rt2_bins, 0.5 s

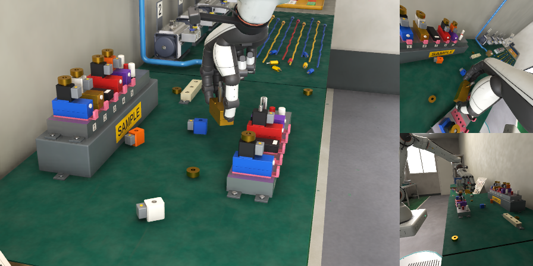R 570 201 138, -1 0 -100, 52 -85 -1, 71, tips 21 21 177, 34 114 178, 9 114 178, -14 60 80, -31 60 72. Base. Camera 350 1157 517, 24 -88 -41, -96 -27 2

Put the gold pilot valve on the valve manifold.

0 98 135 129 130 128 231 149 128 128 128 128 128 128 128 128 128 128 128 128 128 128 128 128 128 128
